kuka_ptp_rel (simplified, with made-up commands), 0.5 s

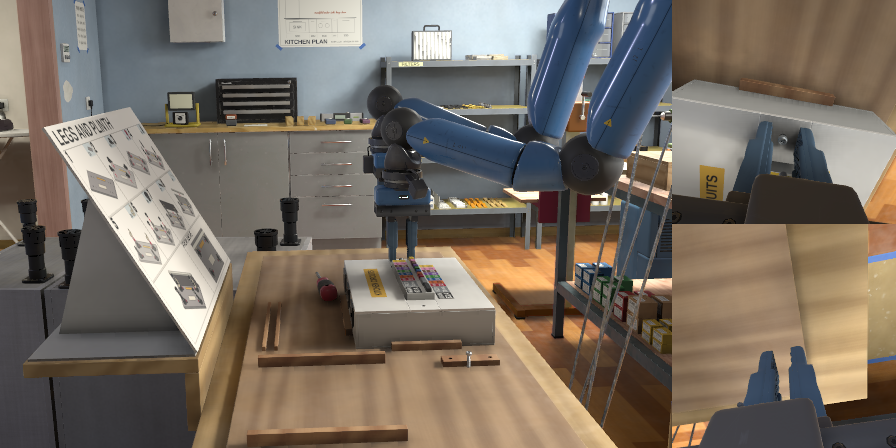R joints 10 9 105 0 -113 -10, 471 -285 114, 0 0 -100, 0 -100 0, 14. L joints -31 16 89 0 -105 -60, 471 -13 82, 0 0 -100, -100 0 0, 22. Torso joints 794. Base. Camera 645 1301 414, -4 -98 -20, -100 5 -1

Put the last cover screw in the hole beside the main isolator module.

L: PTP_REL {A1 0.19, A2 0.25, A3 1.75, A4 0.01, A5 -2.00, A6 -0.20}
